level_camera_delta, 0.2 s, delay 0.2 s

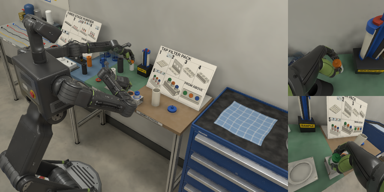R -90 1032 1463, 6 93 36, 98 -12 14, 26, tips 16 24 124, 24 64 125, 6 66 125, -10 43 56, -22 42 51. L -53 1024 1796, 40 91 -8, -28 4 -96, 27, tips 15 -24 124, 23 -66 125, 6 -67 125, -10 -40 58, -21 -40 53. Base. Camera 1945, 2 60 80, 100 -4 0

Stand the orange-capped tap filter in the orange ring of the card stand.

R500499500500500500486t500502500i500500499m500500500r500500500l501500500 L500478497500500500485t501486497i500504499m500508497r499498498l500499498 B500500500
